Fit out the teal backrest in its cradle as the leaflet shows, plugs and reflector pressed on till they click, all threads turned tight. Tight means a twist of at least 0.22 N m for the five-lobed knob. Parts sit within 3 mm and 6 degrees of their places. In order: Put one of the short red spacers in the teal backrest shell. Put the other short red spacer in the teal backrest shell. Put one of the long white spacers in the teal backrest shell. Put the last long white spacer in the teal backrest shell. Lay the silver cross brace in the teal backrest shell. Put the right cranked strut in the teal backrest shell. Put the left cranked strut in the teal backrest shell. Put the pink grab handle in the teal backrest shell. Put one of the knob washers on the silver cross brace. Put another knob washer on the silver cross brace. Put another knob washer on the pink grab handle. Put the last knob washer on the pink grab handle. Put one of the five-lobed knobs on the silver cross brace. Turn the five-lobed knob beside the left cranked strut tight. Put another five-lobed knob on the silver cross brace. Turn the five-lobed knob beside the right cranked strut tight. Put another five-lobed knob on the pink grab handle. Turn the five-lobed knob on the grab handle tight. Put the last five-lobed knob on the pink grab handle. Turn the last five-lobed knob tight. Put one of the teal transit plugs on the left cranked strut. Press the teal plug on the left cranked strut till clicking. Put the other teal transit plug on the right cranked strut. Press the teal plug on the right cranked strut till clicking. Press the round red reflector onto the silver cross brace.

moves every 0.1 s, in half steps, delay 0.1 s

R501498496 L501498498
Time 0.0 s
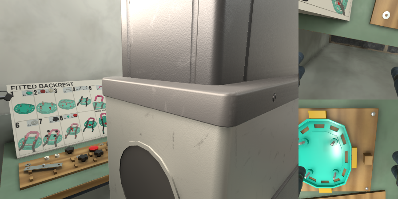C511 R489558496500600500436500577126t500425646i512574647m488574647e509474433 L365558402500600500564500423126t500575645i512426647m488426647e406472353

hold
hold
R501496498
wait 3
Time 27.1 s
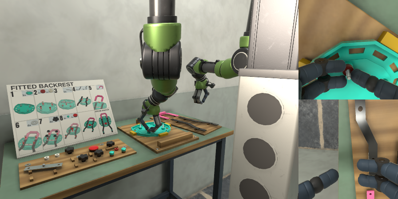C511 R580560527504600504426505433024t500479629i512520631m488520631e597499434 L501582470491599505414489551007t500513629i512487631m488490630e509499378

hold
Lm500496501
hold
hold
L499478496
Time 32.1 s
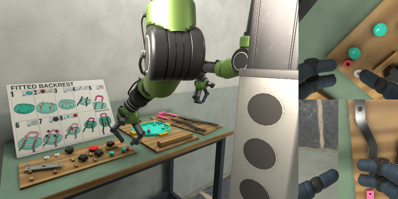C511 R580560527504600503426505433024t500479629i512520631m488520631e597499434 L479580429496600501403495526031t500524629i512476630m488476630e511497343

Lt500496500i500505500m500505500
L501500498t500496500i500505500m500505500
Lt500499500i500501500m500501500
L500500500501496502500t500498500i500502500m500502500
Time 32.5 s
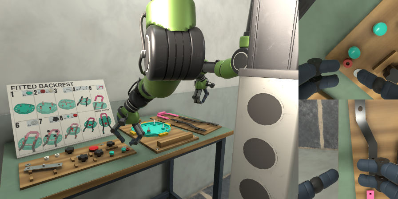C511 R580560527504600504426505433024t500479629i512520631m488520631e597499434 L479580429496600501403495526021t500520629i512482630m488482630e511497343

L498502501501488502500
L498504501501480502500t500501500i500500501m500500501
L498506499500474500500t500498500i500501500m500501500
L499510498500476500500t500499500
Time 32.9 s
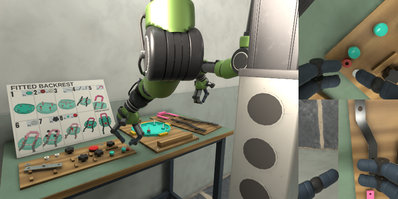C511 R580560527504600504426505433024t500479629i512520631m488520631e597499434 L479580429495600501402494519019t500519629i512482631m488482631e511497345

L499520498500482500500
L499528498
L501532498
L501526498
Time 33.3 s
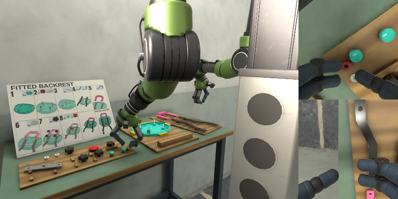C511 R580560527504600504426505433024t500479629i512520631m488520631e597499434 L479584429495600500401495509017t500518629i512483630m488483630e510498348

hold
hold
hold
Lt500496500i500505500m500505500
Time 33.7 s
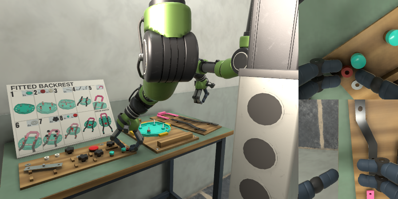C511 R580560527504600504426505433024t500479629i512520631m488520631e597499434 L479587429495600500401495509017t500518629i512483630m488483630e510498348

hold
Lt500496500i500505500m500505500
Lt500496500i500505500m500505500
Lt500496500i500505500m500505500
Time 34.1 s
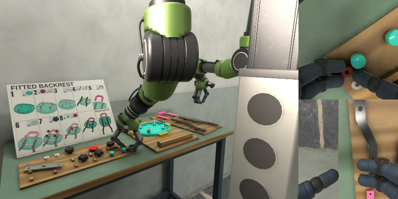C511 R580560527504600504426505433024t500479629i512520631m488520631e597499434 L479587429495600500401495509006t500513629i512489631m488489630e510498348

Lt500496500i500505500m500505500
Lt500501500i500500499m500505500
Lt500499500i500501499m500500499
Li500502499m500500499
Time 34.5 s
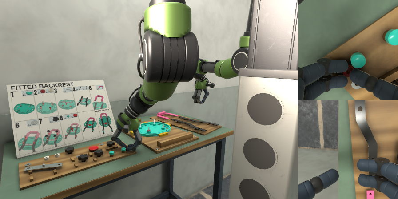C511 R580560527504600504426505433024t500479629i512520631m488520631e597499434 L479586429495600501401495509002t500511629i512491630m488493631e510498348

Lt500498499m500500499
hold
L501498498
hold
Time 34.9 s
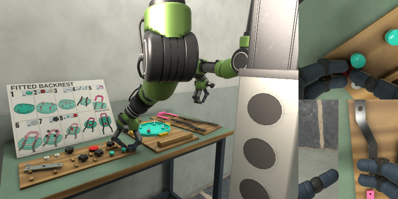C511 R580560527504600504426505433024t500479629i512520631m488520631e597499434 L479586429495600500401495509001t500510629i512491631m488493630e510498348

hold
L500498500
hold
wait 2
L502464501
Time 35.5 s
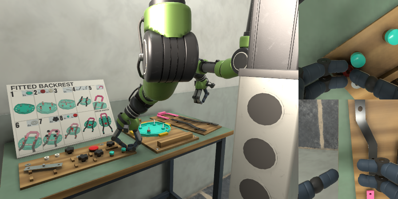C511 R580560527504600504426505433024t500479629i512520631m488520631e597499434 L479586429495600500401495509001t500510629i512491631m488493630e510498348

L509432508
L530414537501498502500
L556424569501496502500
L578450602501494502500
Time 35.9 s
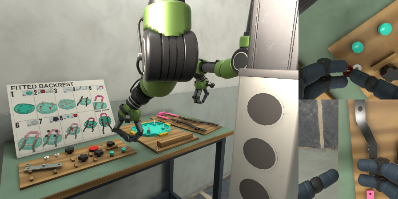C511 R580560527504600504426505433024t500479629i512520631m488520631e597499434 L483575434494600501401494508001t500510629i512491631m488493630e509498349

L592474621501494502500
L598490628499494502500
L600496629499494502500
L600498627501494502500
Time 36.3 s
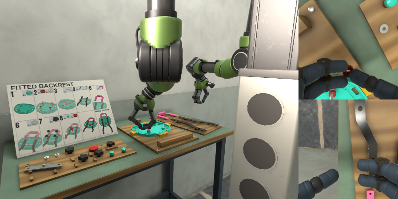C511 R580560528504600504426505433024t500479629i512520631m488520631e597499434 L498572455492600500400492504001t500510629i512491631m488493630e508499371

L597498626501494504500
L591498619501494504500
L584498609
L563510582500496500500
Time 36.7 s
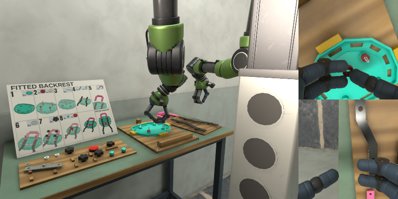C511 R580560527504600504426505433024t500479629i512520631m488520631e597499434 L514572476489599500401489501001t500510629i512491631m488493630e516495395

L542520552
L519520524t500499500i500503498
L507510508502500499500
hold
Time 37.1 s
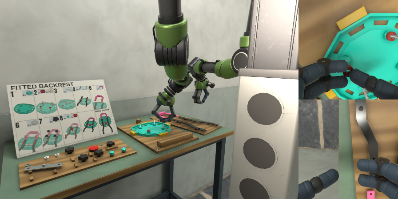C511 R580560528504600503426505433024t500479629i512520631m488520631e597499433 L519575483489599500401489500001t500511629i512492631m488493630e520490406

hold
Li500502499
hold
hold
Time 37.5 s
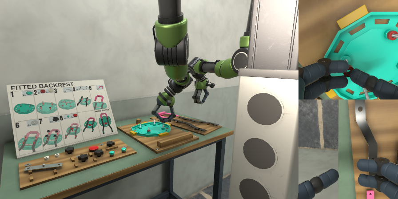C511 R580560527504600503426505433024t500479629i512520631m488520631e597499434 L519575483489599500401489500001t500511629i512492630m488493630e520490406

L501502498
L501506498
L501508496
L499510496
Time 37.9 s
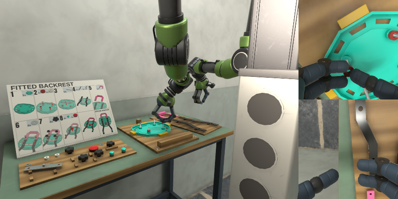C511 R580560527504600504426505433024t500479629i512520631m488520631e597499434 L519576483489599500401489500001t500511629i512492630m488493630e520490406

L499510498
L499512498
L499512498
L499512498
